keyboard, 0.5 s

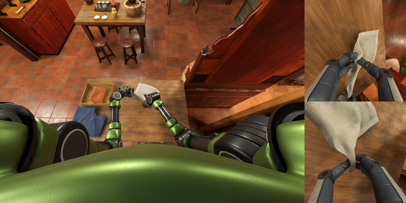R -17 879 364, 16 94 31, 89 -27 36, 0, tips 0 -13 145, 12 1 147, -12 2 145. L -188 841 459, 21 92 34, 45 -40 80, 0, tips 0 13 143, 12 -1 145, -12 -2 146. Base. Head 0 66. Camera 1810, 0 91 41, 100 0 0

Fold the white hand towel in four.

R> a25 f32 s46 k2 e3 j2 L> a27 f43 s46 k1 j1
